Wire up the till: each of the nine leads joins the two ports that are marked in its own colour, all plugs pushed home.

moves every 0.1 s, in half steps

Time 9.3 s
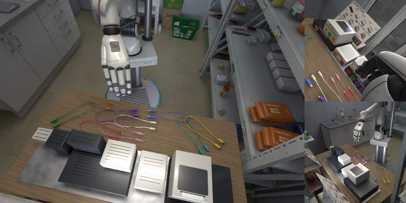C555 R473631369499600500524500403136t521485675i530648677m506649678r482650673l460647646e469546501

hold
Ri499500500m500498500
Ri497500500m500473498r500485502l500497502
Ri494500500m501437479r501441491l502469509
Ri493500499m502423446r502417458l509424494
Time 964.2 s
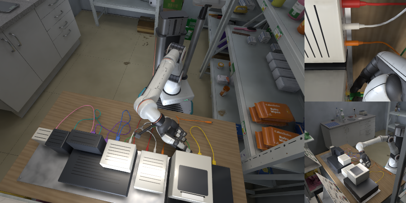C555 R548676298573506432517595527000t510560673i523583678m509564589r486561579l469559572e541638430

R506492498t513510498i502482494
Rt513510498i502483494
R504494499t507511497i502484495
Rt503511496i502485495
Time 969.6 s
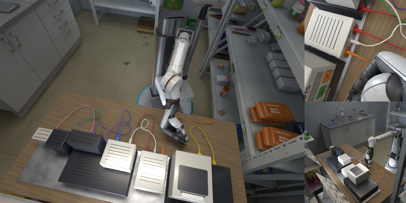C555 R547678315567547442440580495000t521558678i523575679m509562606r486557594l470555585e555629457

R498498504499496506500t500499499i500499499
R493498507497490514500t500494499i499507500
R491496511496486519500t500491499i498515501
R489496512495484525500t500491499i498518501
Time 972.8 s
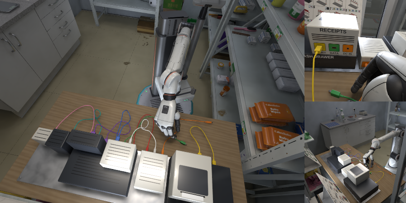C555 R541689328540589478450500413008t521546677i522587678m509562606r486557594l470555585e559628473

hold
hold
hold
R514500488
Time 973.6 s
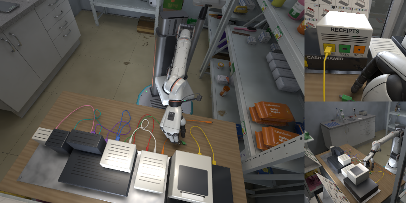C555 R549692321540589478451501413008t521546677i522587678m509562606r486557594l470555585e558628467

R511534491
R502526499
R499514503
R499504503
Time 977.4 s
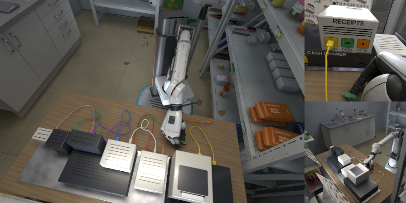C555 R550698320540589478451500413000t521552676i523580678m509562597r486557587l470557578e557628466

R499488503t502516495i503484494m500500496r500501496l500500497
R497468502t502517495i502483494m500500496r499501496l500501497
R494460502501504494500m500500496r499501496l500501497
R494468502507510486500m500501496
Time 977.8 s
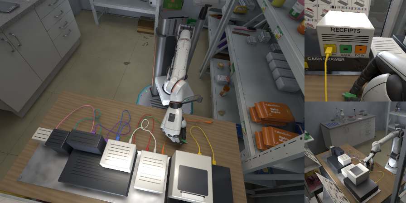C555 R549692320542588477449503414000t521552676i523580678m509562592r486558581l469559574e557628466

R496480501512516478500r500502498l500501498
R494484499514518474500m500502498
R493486500513518472500
R493488500513518472500r499502499
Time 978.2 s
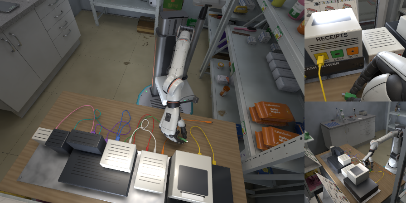C555 R549688320556580478440521423000t521552676i523580678m509564589r486560580l469560572e557628463

R493488500513518472500
R494488499515518473500
R496488501514516474500
R496488501514516474500
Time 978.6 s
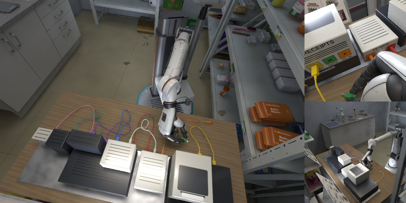C555 R548685320569569477437542435000t521552676i523580678m509564589r485561579l469560572e555629459

R496490501514518474500
R494488499514518474500
R494488499513518472500
R496490501513518472500
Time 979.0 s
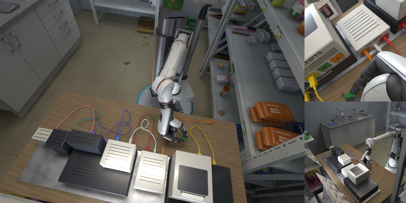C555 R548683319578556473439561449000t521552676i523580678m509564589r485561579l469560572e553629455

R497490502513518472500
R496488501514516474500
R497490499515516473500
R497490499514518471500
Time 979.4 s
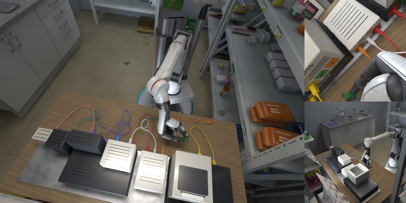C555 R548680319584545468446575462000t521552676i523580678m509564589r485561579l469560572e552630452

R497490499513518472500
R499490498513516472500
R499492496514516474500
R501492494514518474500
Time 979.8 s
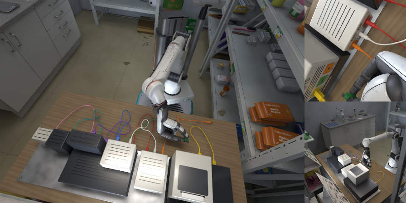C555 R547678317586530460458588477000t521552676i523580678m509564589r485561579l469560572e550630450

R501494494513518472500
R503496493513518472500
R504498492513518472500
R504498492513518472500
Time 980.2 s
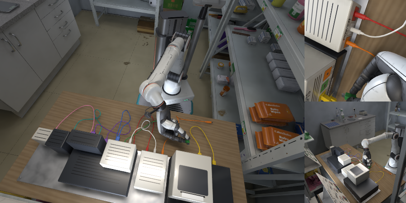C555 R548676315585517450476597491000t521552676i523580678m509564589r485561579l469560572e549631448

R504500492514516474500
R506502491514518474500
R507504488511516476500
R507504486508512480500
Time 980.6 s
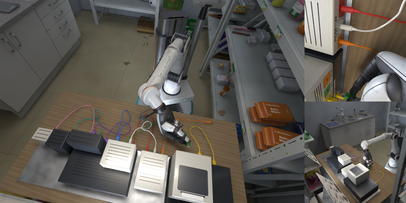C555 R549676312579505439496600503000t521552676i523580678m509564589r485561579l469560572e548631447

R508504480507506488500
R509502477502502496500
R505500482
R503500493
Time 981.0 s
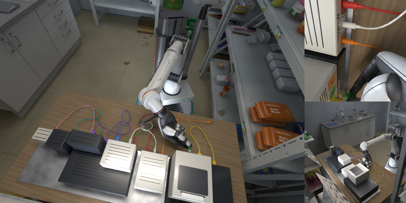C555 R550677307578504438500600505000t521552676i523580678m509564589r485561579l469560572e547632443

hold
hold
hold
R497496492502504499500
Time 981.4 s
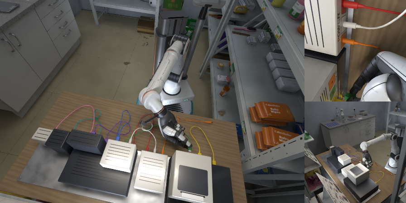C555 R550677307578504438500600505000t521552676i523580678m509564589r485561579l469560572e547632443

R497494481505506497500
R497494478508506497500
R498498479508506497500
R499498488
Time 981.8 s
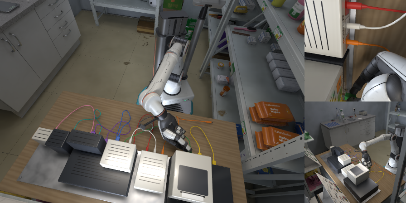C555 R550676302575505434502599510000t521552676i523580678m509564589r485561579l469560572e546633440

R499498496
R498498501
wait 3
R501498502t502519494i503480493
Rt502520493
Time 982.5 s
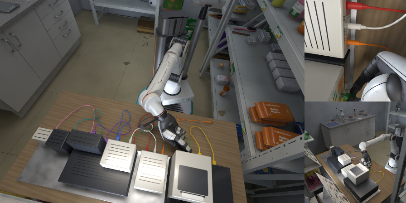C555 R549676302575505434502599510000t521552676i523580678m509564589r485561579l469560572e546634439

R502498499
R501498497i504479492
R501498497
R499496498
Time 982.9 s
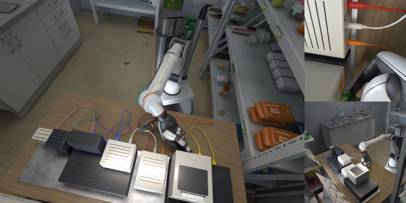C555 R549676301575505434502599510000t521553676i523580679m509564589r485561579l469560572e545634439

R499496496
hold
R501496497
hold
hold
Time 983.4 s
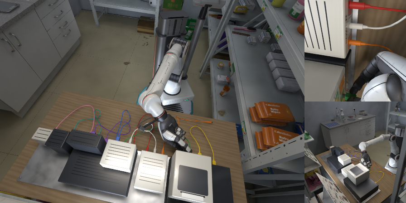C555 R549676301575505435502599511000t520553676i524580679m509564589r485561579l469560572e545634438

R501494497500500500500t503523492i503475490
R501492497502500499500t504524491i504474489
R501494494
hold
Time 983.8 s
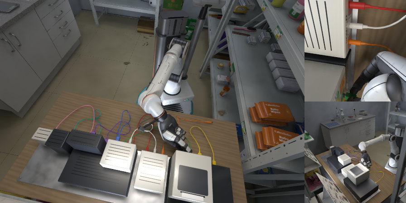C555 R549676301576506435503599512000t520553676i523580679m509564589r485561579l469560572e545634437

R500496493
R499494491
hold
hold
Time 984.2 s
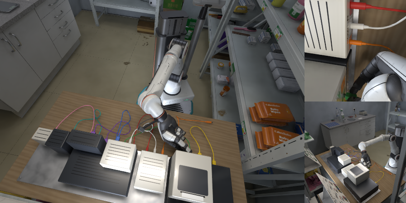C555 R549676300576506435503599512000t520554676i523581679m509564589r485561579l469560572e545635437

hold
R502494492500502500500t504525491i504472489
hold
R502494492500500500500i505471488
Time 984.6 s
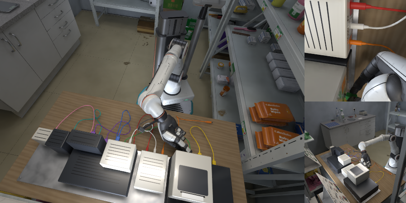C555 R549676300575507435503599513000t519555676i523581679m509564589r485561579l469560572e545635436

R503496491t505525491
R502496489
R498490487
hold
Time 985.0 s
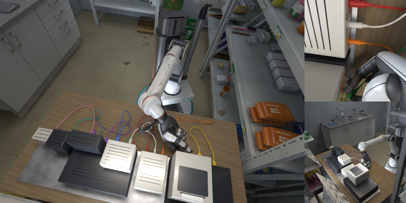C555 R550676300576507435503599515000t513563673i538574678m509564589r485561579l469560572e544635435

Rt508518493i489477490
hold
Ri495479490
Rt522517496i503478490
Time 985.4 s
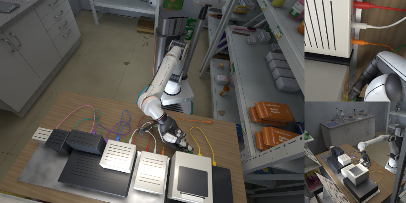C555 R549675298576507435503599513000t510569670i526559671m509564589r485561579l469560572e544635434

hold
Rt513509498i501495498m500500499
Rt511510497i500493497
Rt511511496
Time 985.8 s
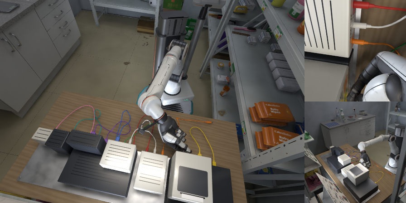C555 R549675298575506435503599513000t511570671i527559672m509564589r485561579l469560572e544635435

Ri501492496
Rt513512496
hold
Rt512505499i501498499m500501497r500501497l499501498
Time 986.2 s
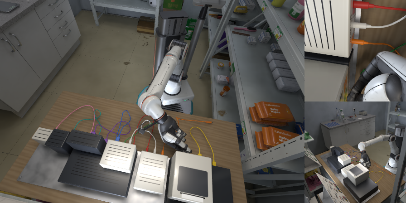C555 R549675298575506435503599513000t511570671i526558672m509564588r485561579l469560572e544635435

Rt510498502i500505503m500501496
Rt509490504i499513506r500501497l499501497
Rt508489504i499513506m500499502r500500501l501499501
Ri500512505m500498507r500498505l502498504
